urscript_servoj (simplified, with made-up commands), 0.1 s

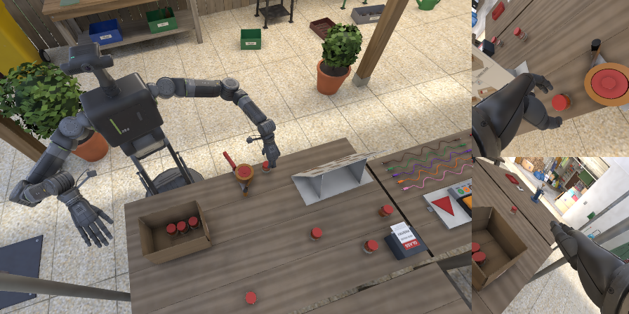R joints 53 61 -30 124 55 -82 39, 469 -269 364, 24 4 -97, 96 13 24, 30, tips 55 104 74, 27 145 96, 5 153 102, -17 142 101, -40 124 85. L joints 44 68 -49 71 80 -60 -10, 466 530 116, -24 3 -97, -96 12 24, 65, tips 15 -7 124, 24 -87 125, 6 -87 125, -10 -41 66, -21 -39 59. Torso joints 378. Base. Camera 1010 50 1281, -48 25 -84, 54 84 -5
right: servoj([0.9325, 1.0609, -0.5316, 2.1705, 0.9657, -1.4370, 0.6802])
right: rq_move(175)
right: set_thumb([0.055, 0.104, 0.074])
right: set_index([0.027, 0.145, 0.096])
right: set_middle([0.005, 0.153, 0.102])
right: set_ring([-0.017, 0.142, 0.101])
right: set_little([-0.040, 0.124, 0.085])
left: servoj([0.7765, 1.1917, -0.8503, 1.2471, 1.3976, -1.0550, -0.1828])
left: rq_move(82)
left: set_thumb([0.015, -0.007, 0.124])
left: set_index([0.024, -0.087, 0.125])
left: set_middle([0.006, -0.087, 0.125])
left: set_ring([-0.010, -0.041, 0.066])
left: set_little([-0.021, -0.039, 0.059])
set_torso([0.378])
set_base([0.000, 0.000, 0.0000])

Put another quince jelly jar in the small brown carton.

right: rq_move(174)
right: set_ring([-0.018, 0.145, 0.097])
right: set_little([-0.040, 0.125, 0.084])
left: servoj([0.7361, 1.1501, -0.8567, 1.1884, 1.3919, -0.9934, -0.2155])
left: rq_move(81)
left: set_little([-0.022, -0.039, 0.059])
set_base([0.000, 0.000, 0.0001])
